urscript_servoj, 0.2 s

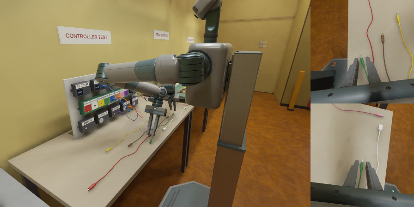R joints 78 41 -119 140 -120 105 11, 352 -312 57, 5 -50 -86, -100 -10 0, 23. L joints 85 5 -122 128 -95 91 41, 316 121 58, -3 50 -86, 100 8 1, 23. Torso joints 780. Base. Camera -108 846 564, 45 -82 -35, -88 -48 1
servoj([1.3586, 0.7095, -2.0794, 2.4507, -2.0943, 1.8301, 0.2000]) # right
rq_move(210) # right
servoj([1.4818, 0.0802, -2.1334, 2.2389, -1.6642, 1.5916, 0.7172]) # left
rq_move(210) # left
set_torso([0.780])
set_base([0.000, 0.000, 0.0000])

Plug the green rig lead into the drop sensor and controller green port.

servoj([1.3554, 0.7074, -2.0773, 2.4479, -2.0906, 1.8298, 0.2067]) # right
servoj([1.4772, 0.0875, -2.1347, 2.2381, -1.6634, 1.5875, 0.7233]) # left
set_base([0.000, 0.000, 0.0002])
